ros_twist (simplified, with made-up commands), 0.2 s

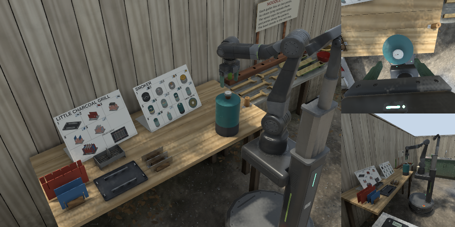R 375 39 348, 0 0 -100, 2 -100 0, 90. Base. Camera -793 1118 1331, 69 -41 -60, -55 -83 -8

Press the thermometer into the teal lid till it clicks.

twist: {linear: {x: -0.010, y: 0.001, z: 0.116}, angular: {x: 0.00, y: 0.00, z: 0.00}}
gripper: {position: 0.090}
cmd_vel: {linear: {x: 0.000, y: 0.000}, angular: {z: 0.00}}
